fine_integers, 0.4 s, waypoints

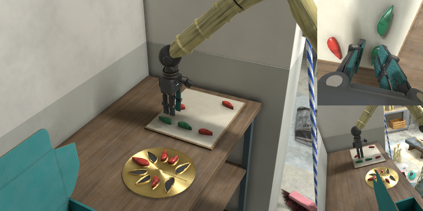R 694 -533 74, 0 1 -100, 54 84 1, 31. Camera 640 731 896, 7 -84 -54, -100 -5 -6
69407,-53347,7355,-8862,-30108,-118,3067

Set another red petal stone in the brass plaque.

68459,-62541,6577,-1031,-31438,76,3070
